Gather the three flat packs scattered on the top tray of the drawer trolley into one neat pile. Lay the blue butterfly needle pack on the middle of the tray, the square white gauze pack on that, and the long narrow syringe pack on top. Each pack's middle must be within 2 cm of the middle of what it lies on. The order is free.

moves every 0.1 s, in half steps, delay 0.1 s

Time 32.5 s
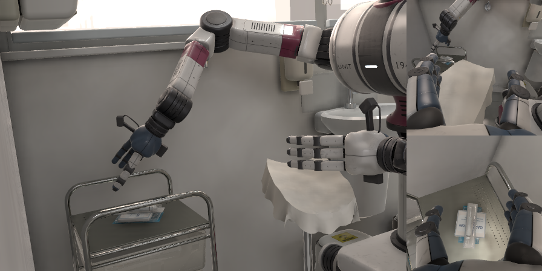C510 R439571517432573505491486599124t500429645i523570647m500570647r477569646e509482571 L556549455449507586586506551126t500576645i523426647m500426647r477426647e637499364

hold
hold
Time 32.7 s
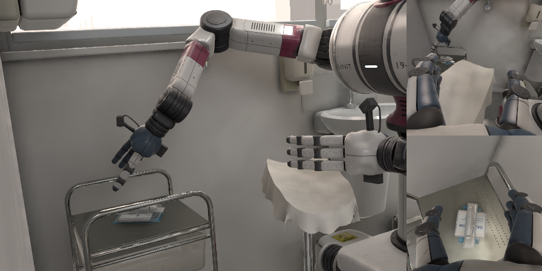C510 R439571517432573505491486599124t500429645i523570647m500570647r477569646e509482571 L556549455449507586586506551126t500576645i523426647m500426647r477426647e637499364

hold
hold
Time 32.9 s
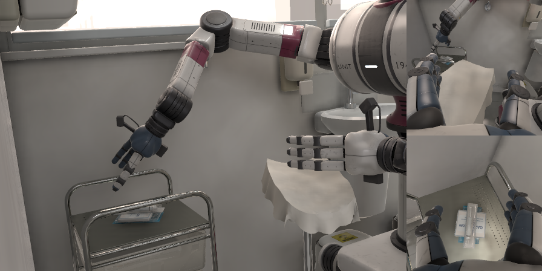C510 R439571517432573505491486599124t500429645i523570647m500570647r477569646e509482571 L556549455449507586586506551126t500576645i523426647m500426647r477426647e637499364

done
